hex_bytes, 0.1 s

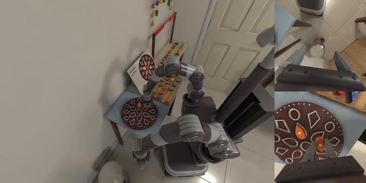R 40 956 648, 0 100 2, 100 0 -2, 32. L -16 896 210, 0 100 0, 2 0 -100, 94. Base. Camera 1030, -4 76 65, 100 5 0

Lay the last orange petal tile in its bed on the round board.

709737810800800800FF6800800800800800800000800800800
